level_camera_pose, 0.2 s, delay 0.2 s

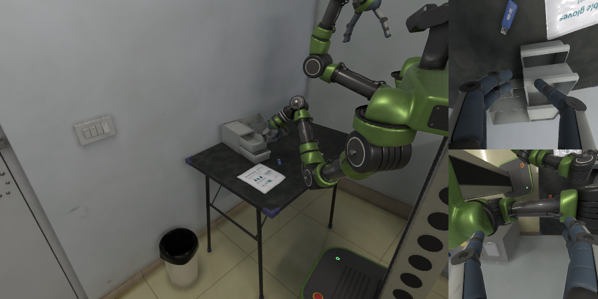R 532 142 1075, 13 98 -13, -65 18 74, 126, tips 0 -75 146, 12 74 147, -12 74 147. L 213 632 1194, -22 91 34, -93 -9 -34, 36, tips 0 27 145, 12 -26 146, -12 -26 146. Camera 1486, -2 50 87, 100 4 0
R633536519513598487435518574126t500500500i500500500m500500500 L553658548478591534407491466036t500500500i500500500m500500500

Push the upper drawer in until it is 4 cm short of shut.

L546659560479591535407491465037
